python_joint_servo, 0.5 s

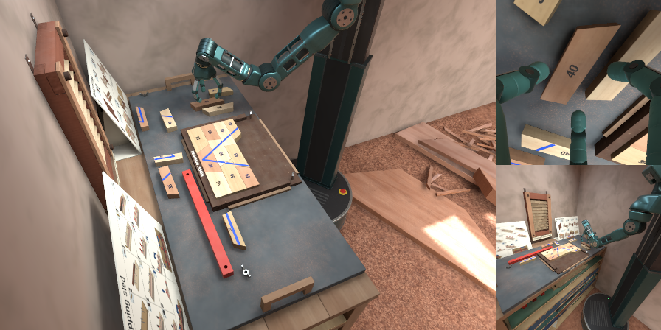R joints 50 40 87 -42 -110 -125, 344 -421 90, 0 0 -100, 59 81 0, 70, tips 0 -43 153, 37 21 152, -37 22 153. Torso joints 665. Base. Camera 1260 321 872, -60 -35 -72, -51 86 1
arm.servo_j([0.872, 0.699, 1.524, -0.727, -1.920, -2.182])
arm.gripper.move(0.070)
arm.move_thumb(0.000, -0.043, 0.153)
arm.move_index(0.037, 0.021, 0.152)
arm.move_middle(-0.037, 0.022, 0.153)
torso.move(0.665)
base.move(0.000, 0.000, 0.000)

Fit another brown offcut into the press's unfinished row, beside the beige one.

arm.servo_j([0.878, 0.662, 1.470, -0.706, -1.849, -2.123])
arm.move_middle(-0.038, 0.022, 0.153)
